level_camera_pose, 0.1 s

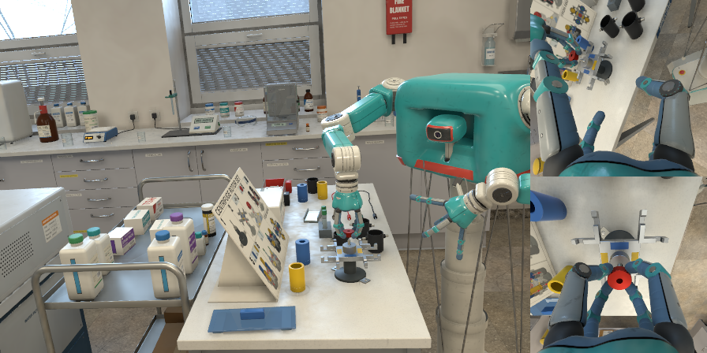R 189 545 1268, -1 100 1, 63 1 -78, 26, tips 0 -19 123, 21 0 123, 0 20 123, -18 0 122. L 399 519 1192, -59 65 48, 63 -1 78, 65, tips 0 39 123, 95 0 110, 0 -39 123, -96 0 109. Base. Camera 679, -2 28 96, 100 8 0
R547636567499600501563501422026t500500500i500500500m500500500r500500500 L600630548441565548563499578065t500500500i500500500m500500500r500500500 B500500500

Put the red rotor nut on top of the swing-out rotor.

R547638567499600501563501422011t500514493i479500489m503479489r520500489 Li502500499m500500499
